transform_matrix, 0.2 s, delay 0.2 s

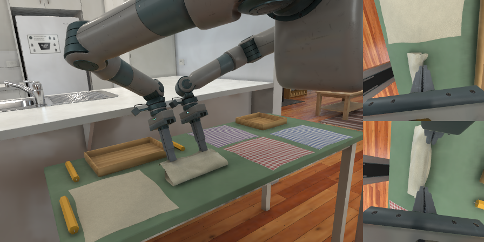R 493 -24 59, -41 4 -91, 91 -8 -41, 2. L 506 122 59, -41 3 -91, 91 -9 -41, 2. Base. Camera -165 616 413, 75 -61 -25, -64 -77 -5
right matrix: 0.091 0.907 -0.412 0.493 0.996 -0.083 0.039 -0.024 0.001 -0.414 -0.910 0.059; gripper: 0.002
left matrix: 0.092 0.909 -0.406 0.506 0.996 -0.085 0.035 0.122 -0.003 -0.407 -0.913 0.059; gripper: 0.002
base: 0.000 0.000 0.000

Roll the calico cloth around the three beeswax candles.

right matrix: 0.095 0.903 -0.420 0.492 0.996 -0.086 0.039 -0.024 -0.001 -0.422 -0.907 0.034; gripper: 0.004
left matrix: 0.094 0.905 -0.414 0.505 0.996 -0.086 0.038 0.122 -0.001 -0.416 -0.909 0.035; gripper: 0.005
